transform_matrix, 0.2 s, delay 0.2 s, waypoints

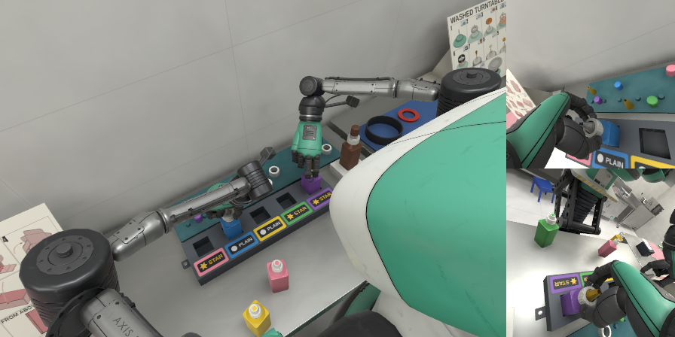R 481 -183 127, 0 0 -100, -74 67 0, 29, tips 15 25 124, 24 68 125, 6 69 125, -10 40 65, -22 39 58. L 482 85 127, 0 0 -100, -83 -55 0, 28, tips 16 -25 124, 24 -68 125, 6 -68 125, -10 -40 64, -21 -39 58. Base. Camera 45 194 776, 61 -27 -74, -50 -86 -10
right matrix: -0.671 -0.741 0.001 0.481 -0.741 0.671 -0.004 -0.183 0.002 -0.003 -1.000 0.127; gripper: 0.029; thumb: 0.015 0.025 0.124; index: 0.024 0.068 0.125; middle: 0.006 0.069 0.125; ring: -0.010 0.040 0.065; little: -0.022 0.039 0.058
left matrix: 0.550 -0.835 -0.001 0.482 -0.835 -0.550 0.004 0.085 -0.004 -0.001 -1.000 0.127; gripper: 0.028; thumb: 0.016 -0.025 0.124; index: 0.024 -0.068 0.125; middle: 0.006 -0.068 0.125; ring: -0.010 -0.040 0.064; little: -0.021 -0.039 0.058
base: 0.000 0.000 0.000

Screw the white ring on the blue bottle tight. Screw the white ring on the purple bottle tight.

right matrix: -0.990 0.140 0.001 0.481 0.140 0.990 -0.002 -0.183 -0.001 -0.002 -1.000 0.127; gripper: 0.014; thumb: 0.017 0.040 0.120; index: 0.023 0.059 0.123; middle: 0.006 0.060 0.122; ring: -0.010 0.040 0.061; little: -0.021 0.040 0.055
left matrix: -0.383 -0.924 -0.004 0.480 -0.924 0.383 -0.001 0.086 0.002 0.003 -1.000 0.127; gripper: 0.013; thumb: 0.016 -0.041 0.121; index: 0.023 -0.060 0.124; middle: 0.006 -0.059 0.122; ring: -0.010 -0.040 0.059; little: -0.020 -0.040 0.055
